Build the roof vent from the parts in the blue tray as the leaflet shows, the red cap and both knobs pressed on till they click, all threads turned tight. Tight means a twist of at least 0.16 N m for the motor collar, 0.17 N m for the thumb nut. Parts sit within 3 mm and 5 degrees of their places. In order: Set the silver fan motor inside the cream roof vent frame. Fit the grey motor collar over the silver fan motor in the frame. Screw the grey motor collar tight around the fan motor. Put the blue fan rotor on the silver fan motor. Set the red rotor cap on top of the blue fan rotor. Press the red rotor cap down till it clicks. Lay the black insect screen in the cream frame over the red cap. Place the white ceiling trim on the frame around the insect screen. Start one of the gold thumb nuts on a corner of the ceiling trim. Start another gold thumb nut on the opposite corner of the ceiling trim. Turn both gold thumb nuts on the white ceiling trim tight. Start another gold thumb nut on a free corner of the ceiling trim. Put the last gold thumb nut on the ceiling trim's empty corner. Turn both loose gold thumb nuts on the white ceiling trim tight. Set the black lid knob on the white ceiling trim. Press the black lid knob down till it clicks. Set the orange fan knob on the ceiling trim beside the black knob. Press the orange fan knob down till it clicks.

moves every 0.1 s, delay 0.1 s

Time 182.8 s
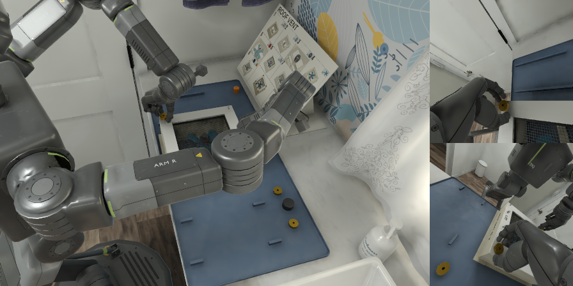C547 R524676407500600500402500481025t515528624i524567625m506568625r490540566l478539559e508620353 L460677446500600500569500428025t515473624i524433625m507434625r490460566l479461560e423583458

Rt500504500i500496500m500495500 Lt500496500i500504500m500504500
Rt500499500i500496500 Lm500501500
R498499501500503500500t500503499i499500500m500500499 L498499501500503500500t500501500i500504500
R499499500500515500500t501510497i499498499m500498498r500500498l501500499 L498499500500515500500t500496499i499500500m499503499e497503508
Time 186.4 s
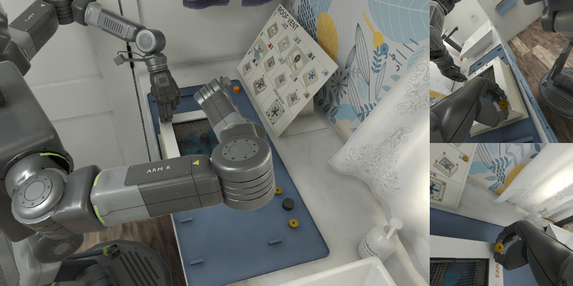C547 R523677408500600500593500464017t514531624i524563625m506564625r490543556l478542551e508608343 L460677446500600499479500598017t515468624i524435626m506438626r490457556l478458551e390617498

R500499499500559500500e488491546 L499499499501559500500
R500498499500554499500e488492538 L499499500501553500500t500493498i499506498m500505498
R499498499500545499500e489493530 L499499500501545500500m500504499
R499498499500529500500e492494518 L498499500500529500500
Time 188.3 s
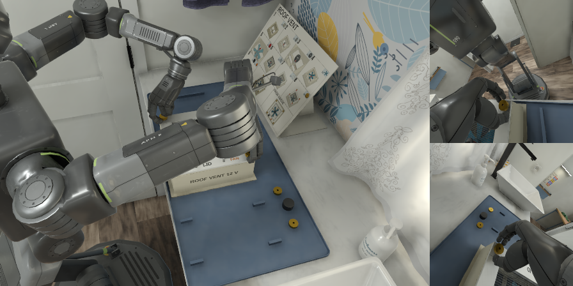C547 R524676408500600500524500403029t515525625i524568625m506569625r490541559l478540554e503604361 L460677446500600500568500573028t514474624i524432625m507431626r490458557l478459553e409618488

R498497499500482499500l501498503 L499497500500482500500i500499500r500503504
R499495499500467500500r500501503l501499503 L498496500500467500500r500502504l500500503e477499515
R499494499500454500500r500500502 L498495500500453500500l500500502e463495521
R498495499500446500500r500500502l500500502 L498495500500446500500e456492522
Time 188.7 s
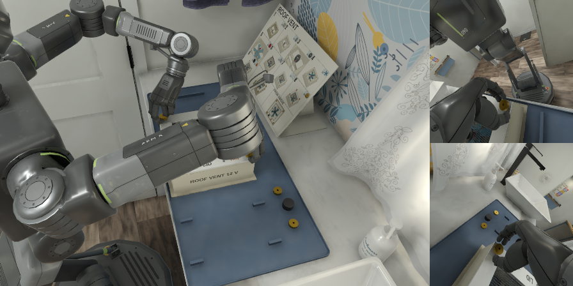C547 R524676408500600500553500415030t515525625i524569625m506569625r490540564l479539558e504600355 L460676446500600500543500590030t515475624i524431625m507430626r490461564l478460558e400618493

R498496499500442500500 L498496500500442500500r500499502e452490519
R499498499499443500500e504490458 L498498499500443500500l500501501e454488516
R500499499500448500500 L499498499499447499500
R500499498500453500500e503498458 L500498499500452499500e471473503
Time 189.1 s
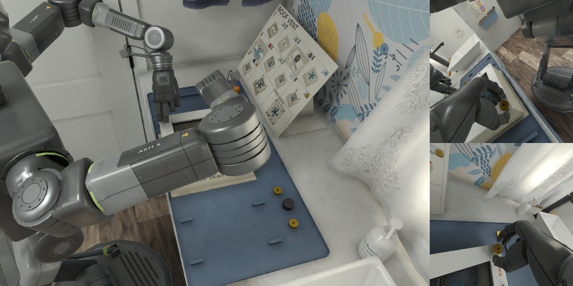C547 R523675408500600500598500479030t515525625i524569625m506569625r490540566l478539559e505596338 L459675446499600501465499594030t515475624i524431625m507430626r490460566l478461559e382613500

R499500498500459500500 L500499499500459500500
R499499499500465500500e503511464 L500498498500465500500e492466494
R500499499500470500500 L499499499499469500500
R500499499500471500500 L499499499500471500500e499479494
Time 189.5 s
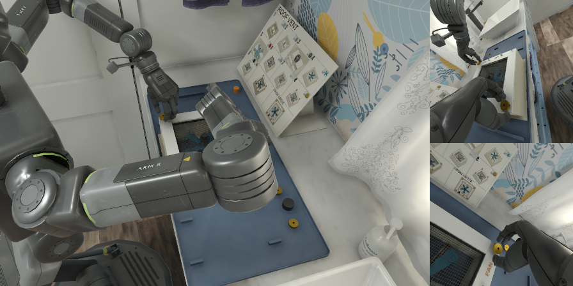C547 R523675408500600500594500534030t515525625i524569625m506569625r490540566l478539559e506599324 L459675446500600500421499561030t515475624i524431625m507430626r490460566l478461560e378600498

R500499499500470500500 L498500499500470500500e499496499
R499499499501469500500 L499499499500468500500e499514505
R499499499500468500500 L500498500500467499500e503525506
R499499499500467500500 L500499500500466499500e510527504
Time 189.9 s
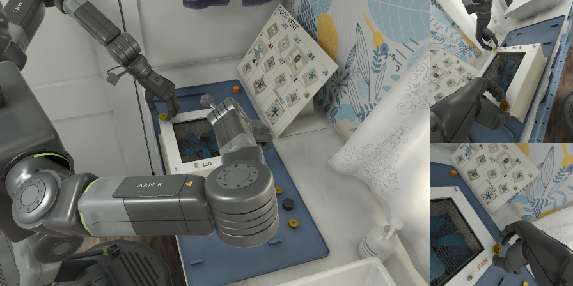C547 R523675408500600500571500570030t515525625i524569625m506569625r490540566l478539559e506601314 L459675446499600500403499523030t515475624i524431625m507430626r490460566l478461560e378603499

R500499500500467500500 L500499500500466499500
R500499499500467500500 L500499499500466500500
R500499499500467500500e502518492 L500499499500466500500
R500498499500465500500 L499499499500465500500
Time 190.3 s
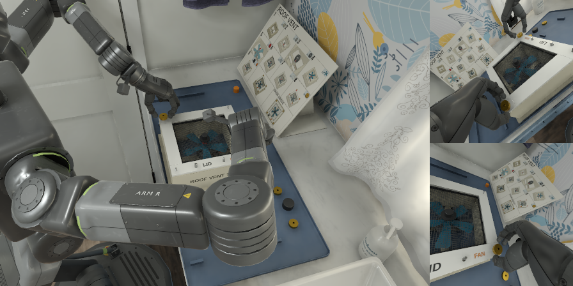C547 R524675408500600499533501595030t515525625i524569625m506569625r490540566l478539559e506604310 L459675446500600500403500476030t515475624i524431625m507430626r490460566l478461560e386607498

R499500499500464500500 L499499499500465500500
R499499500500463500500 L499499499500464500500e537496483
R498499500500460500500 L499499500500460501500
R498498501500454500500 L499499500500454501500
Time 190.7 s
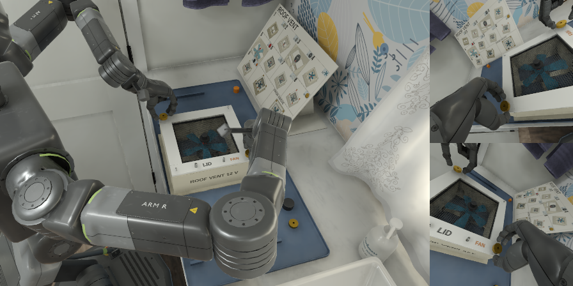C547 R524675407500600499483501599030t515525625i524569625m506569625r490540566l478539559e508613313 L460675446500600500427500432030t515475624i524431625m507430626r490460566l478461560e400607492

R499499500500448500500e508516538 L499500500500449501500e541493472
R499499501500444500500 L499500500500445501500e540472461
R498499501500442500500 L499499500501443500500e534472462
R498500501500441500500 L498500500501441500500e527485469
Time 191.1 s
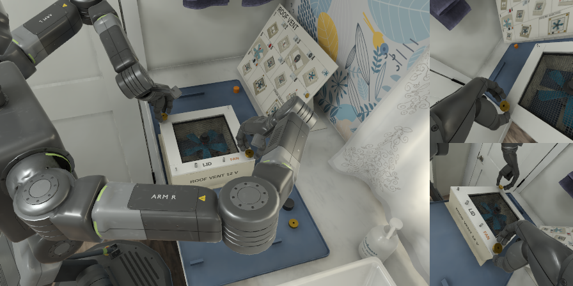C547 R524675408500600500422500562030t515525625i524569625m506569625r490540566l478539559e510618331 L460675446500600499491499400030t515475624i524431625m507430626r490460566l478461560e416600479

R498502501500445500500 L498502501500446500500e520493476
R498502501500459499500 L498503500500460501500e514478473
R498501500499472499500 L498502500500472500500e510455459
R499500498499478499500 L499500499500478500500e508452454
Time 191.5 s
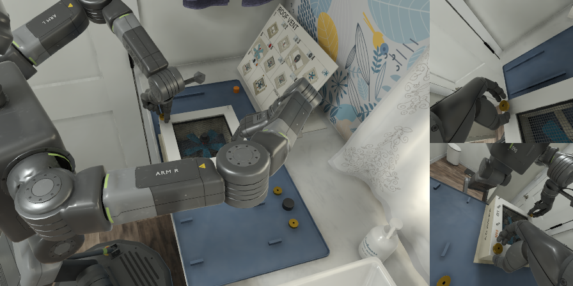C547 R524676408500600501400500499030t515525625i524569625m506569625r490540566l478539559e509620349 L460677446499600500555500416030t515475624i524431625m507430626r490460566l478461560e422590466

R499500498499484499500 L500498499500484499500e505470466
R499500500499492499500 L500499500
L499500502499498500500
L498500502
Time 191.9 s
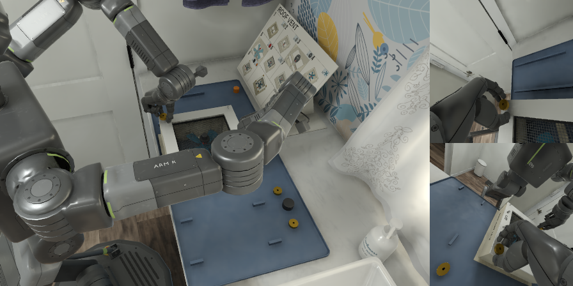C547 R524676407500600500402500481030t515525625i524569625m506569625r490540566l478539559e507620353 L460677445500600500569500428030t515475624i524431625m507430626r490460566l478461560e424583458

hold
Rt500504500i500499501m500498501 L498499499t500498500i500502500m500504499
Rt500506500i500497501m500496501 L498498499t500496500i500504500m500506499
R498499499t500506500i500496500m500495500 Lt500496500e500498497
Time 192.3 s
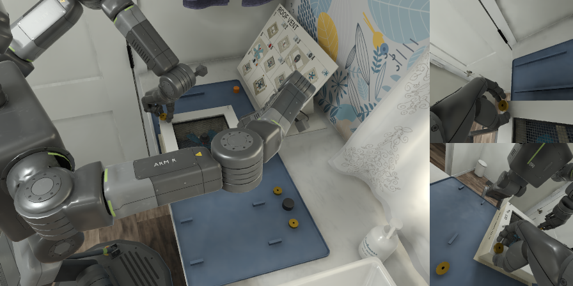C547 R524676408500600500402500481027t515527625i524569626m506568626r490540566l478539559e507620353 L460677446500600500569500428027t515474624i524432625m507433625r490460566l478461560e424583458

Rt500505500i500494500m500494500 L498499500t500496500i500504500m500505500
Rt501503499i500498499m500498499 Lt500497500i500504500
Rt501508497i500497499m500497498r500500498l501501499 Lt500497500i500504500m500499500
R498499501500502500500t501513496i499495498m500495497r500500497l501501497 L498500501500502500500t500498500i500501500m500501500
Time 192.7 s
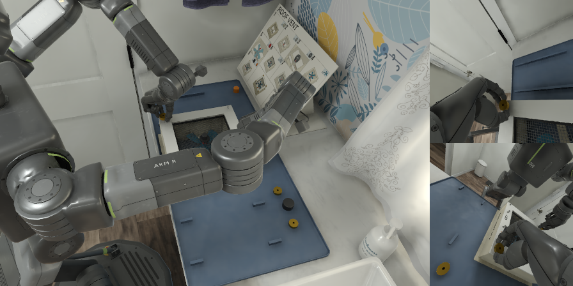C547 R524676408500600500402500481019t515530625i524564625m506564626r490540566l478539559e508620353 L460677446500600500569500428019t515471624i524436625m507437625r490460566l478461560e423582457

R498499500500514500500t501509497i499497499m500496498r500500497 L498500500500515500500t501493498i499502499m499504498r500500498l501499498e497505511
R498498500501530500500t500508498r500500497l501500497 L498499500500530500500t501488496i499505498m499506497r500500497e493512523
R498498500501544499500r500500497 L497499500500544500500t500491498i499504499m500504499r500500497l501499497e489517532
R498498500500553499500r500500497l500500498 L498499500500553499500t499492498i499506499m500504499r500500497e483518537
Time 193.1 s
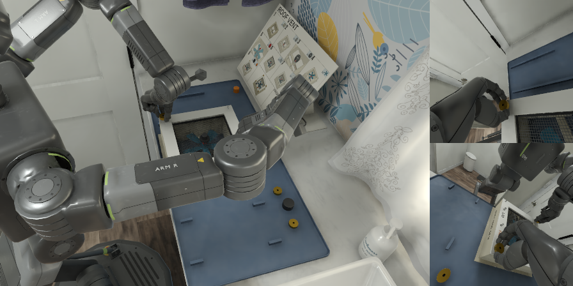C547 R524677408500600500400500509018t515531624i523563625m506564625r490540562l479539556e510620343 L460677446499600499546500411017t516469624i524436625m506438624r490460564l479460558e421586465

R498498500500558500500r500500497l500500498 L498499501500557499500t499491497r500500497l500500498e478517538
R498499500501558500500t501509497i500496499m500495498l500500498 L498499501500558499500t499490497i499507498m500505498r500500497l500500498
R499498500501557500500r500501497l500501498e495490448 L498499500500556499500t499488497m500506498r500500497l500500498
R499498501501555500500t501508498i500497500 L498499500500554499500t499487496i499507498l500499498
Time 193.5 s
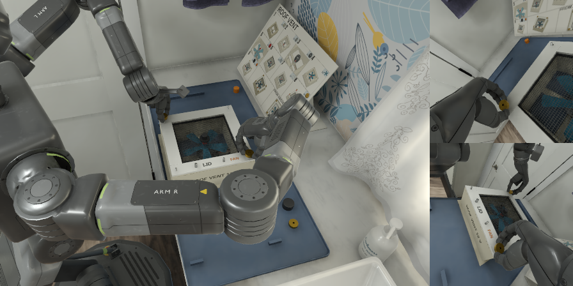C547 R524677407501600499437501577018t515532624i524563625m506565625r490540559l479540553e509617320 L459677446500600500469500405017t516469624i523436625m506438625r490460560l479460555e410589479

R499498501501548500500t501509498i499497499l500501499e492478471 L498499500500548500500r500499497l500499498
R499499501501541500500t501508498r500501499l500501499 L498499501500541500500l500499498
R499499501501537499500e493473491 L498499501500536500500l500499498e467502519
R499498501501535499500r500501499l500501499 L499499501500534499500r499499499
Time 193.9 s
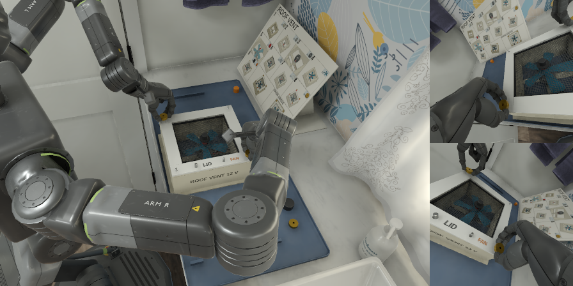C547 R524677407500600499497501600018t515531624i524563625m506564625r490541557l478541551e507608311 L459677446500600500418500443016t516468624i524436626m506438625r490459557l478459552e396589488

R499498500500533500500m500496499r499501499e496481500 L499499501500533499500
R499499500500532501500e499496499 L498499500499532500500
R499499500500532500500e502508501 L499499500499531500500t499488497r500498499e478495505
R499498500501529499500e503513502 L499499500500528500500
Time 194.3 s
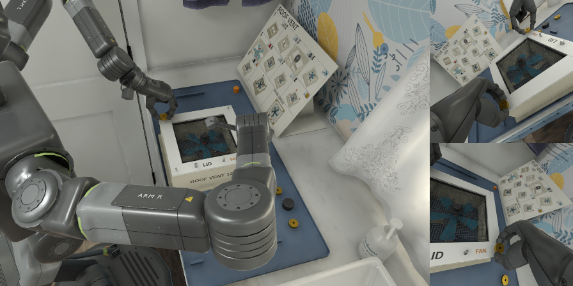C547 R523677408500600499541501591018t515531624i523563625m507565625r490542556l478542551e506605311 L459677446500600500401500486016t515468624i523436626m506438625r490458556l478458551e385589492

R499498500501526499500e504515504 L498499500500525500500
R500498500501523500500e504514507 L498500500500523500500
R500498500500522500500e504511510 L498500500499522501500
R499498500500522500500 L497500499499522501500e510472481
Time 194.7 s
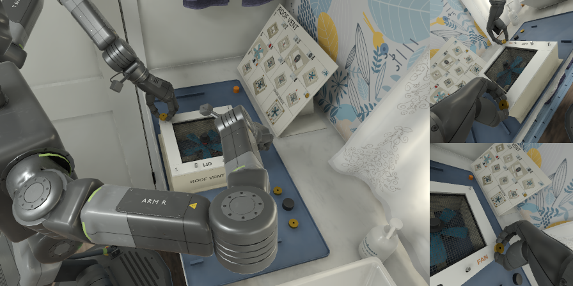C547 R523677408500600500570500571018t515531624i523563625m507564625r490542556l478542551e507610313 L459677446500600500402500522016t514468624i523436625m506438625r490457556l478458551e383583489

R500498500500520500500t501510497m499494498r500501500 L498499500500519500500e510478484
R500498500500517500500t501508498m499495498 L499499501501516499500
R499499500500515499500t501509497 L500500501500514499500
R499498500499514499500t500511497 L499499501500514500500
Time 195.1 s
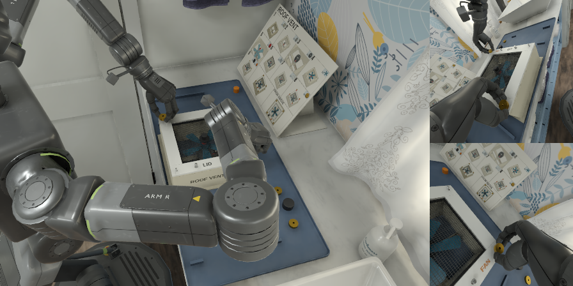C547 R524677408500600501587500550018t515531624i523563625m506564625r490543556l478542551e508610319 L459677446500600500411500546017t515468624i523436626m506438625r490457556l478458551e384582489

R499499501499513500500t500509498 L499499501500513501500
R499499500500513500500t500508498i500498500 L499499501500513500500e492534517
R499499499500513500500t501510497 L499499500500514500500
R499499499500513500500t502511497i500497499m500495498 L499499500500514500500e495530512
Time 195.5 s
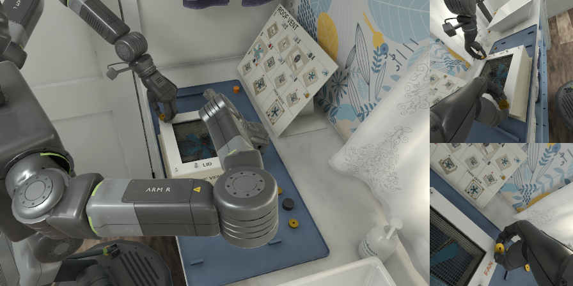C547 R523677408501600500595499533018t514531624i524563625m506564625r490543556l478542551e509609323 L459677446500600499421500561016t515468624i524436626m506438625r490457556l478458551e380596496

R499499500500514500500t502512497i499496499m500494498 L499499500501515500500t500489496i499509497e499529509
R499499500500526500500 L499500500501525500500e502542510
R499499500500540500500e500498538 L499500500500539500500e513548507
R500499500500549500500e498498546 L499499501499550500500t500490497i499507498m500505498
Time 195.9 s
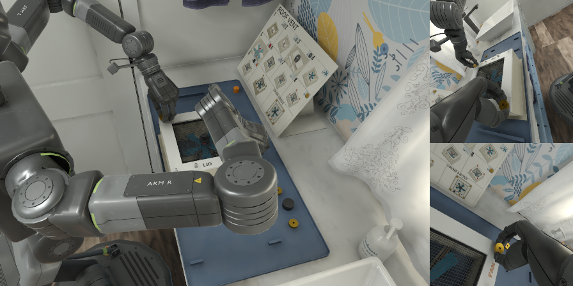C547 R523677408500600500600500503017t515531624i524563625m506564625r490543556l478542551e509609333 L459677446500600500442499582016t515468624i524436625m506438625r490457556l478458551e381611500

R500499500500555500500t501510497i500497499m500495498 L499499501500556500500t500490497m500506498
R499499500500557500500e493500547 L499499500500558500500t500489497i498508497m500507497
R499499499500558500500t502512497m500494498e487485549 L499499499500559500500
R499498499500554500500t502513496i499496499e486483542 L499499499500555500500
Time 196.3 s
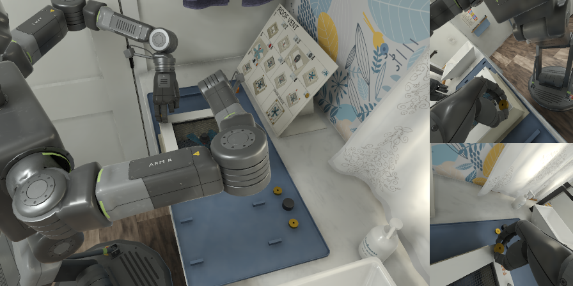C547 R524677408500600500574500433017t514531624i524562625m506564625r490543556l478542551e506607352 L460677446500600499516501599017t514468624i523436625m506437625r490457556l478458551e398619494

R499498499500547500500t502514496m500493498e488491532 L498499499501547500500t500493498i499506498m500505498
R499499499500533500500 L498499499501533500500i500506499e524494484
R499498499500515500500i499495499 L498499500501516500500i500505499m500504499
Re499500504 L499498500t501491498
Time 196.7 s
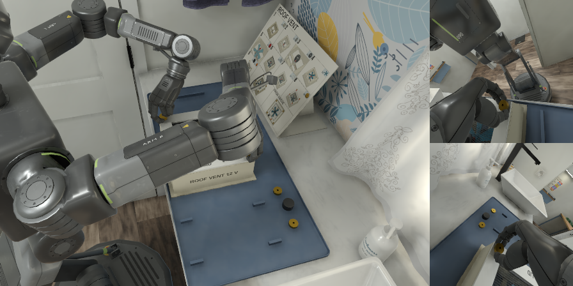C547 R524677408500600500525500403017t514531624i524562625m506564625r490543556l478542551e503605361 L460677446500600499568500574017t514469624i524437625m506438625r490457556l478458551e409618488

R499499500500500500500
Lt501490497i499506498m500505498
Lt501489497m500506498
Lt502488496i499507498
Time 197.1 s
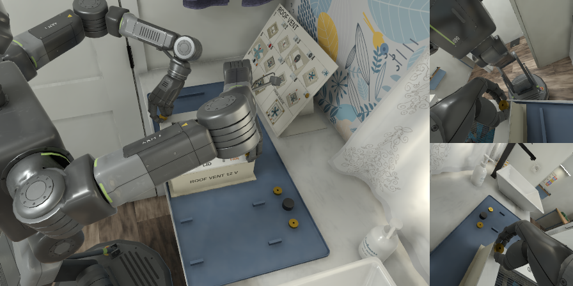C547 R524677408500600500524500403017t514531624i524562625m506564625r490543556l478542551e503605361 L460677446500600500569500573017t514469624i524437625m506438625r490457556l478458551e409617488

hold
R499499499 L498499500m500506497
hold
R500499499
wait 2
R499499499t502510497i499497499m500494498 Lt502490498i499505499m500504499
Rt501504499i500499500m500498499 Lt501497500i500502500m500501500
Rt500499500i500501500m500501500 Lt500501500i500499500m500499500
Rt500499500m500502500 Li500499500
Rt500499500i500502500m500502500 Lt500502500i500498500m500498500
Rt500498500i500503500m500503500 L499499500t500502500i500497500m500498500
Rt501496500i500505500m500504500r500499501l500499501 Lt500503500i500497500m500496500
